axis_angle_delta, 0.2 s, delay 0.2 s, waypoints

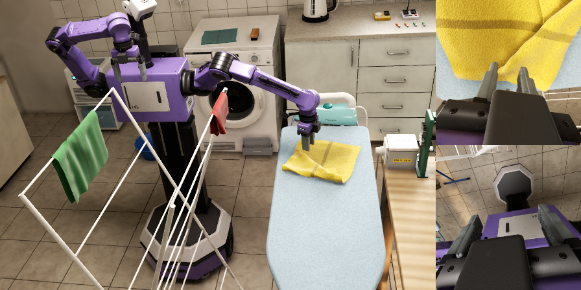R 284 30 1279, 0 0 -100, 0 -100 0, 94. L 268 698 958, -5 0 -100, 92 -39 -5, 34. Camera 1804 747 2028, -80 -22 -56, -18 98 -12

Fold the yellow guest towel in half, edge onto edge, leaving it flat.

right position: 0.0 0.0 0.1
left position: 6.1 8.7 -2.0; rotation: -0.06 -0.24 -0.97 7.2
